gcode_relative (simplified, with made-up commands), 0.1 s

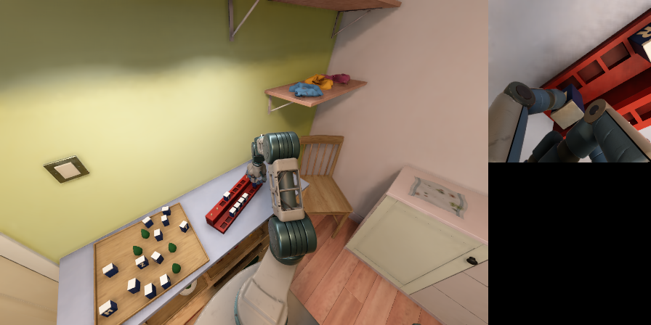R 504 -390 881, 13 -8 -99, 91 41 9, 20, tips 0 -20 157, -23 0 98, 0 19 158, -21 0 125. Base. Camera 7 108 1575, 61 -50 -62, -64 -77 0

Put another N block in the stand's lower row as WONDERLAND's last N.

G91 G1 X-1.1 Y0.8 Z-3.4 A0.0 B0.0 C0.0 S5.2
